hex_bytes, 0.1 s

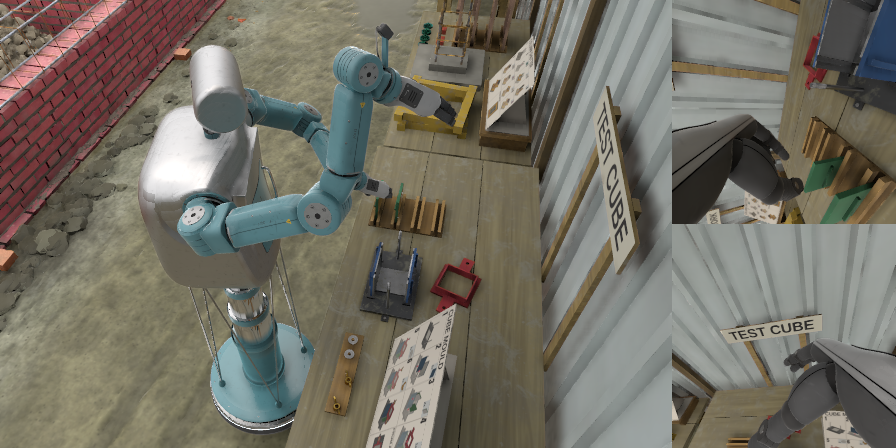R 171 611 899, 25 65 72, 85 22 -48, 96, tips 15 -12 123, 21 106 124, 4 106 125. L 123 1204 1249, 18 77 61, -96 0 28, 18, tips 15 -24 124, 15 -70 125, 6 -44 74. Base. Camera 1421, -2 73 68, 100 2 0

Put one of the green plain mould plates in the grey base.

80080080080080080000080080080080080080080080080077082B8FD7F67F27F5D01800800800800800800800800800800800800
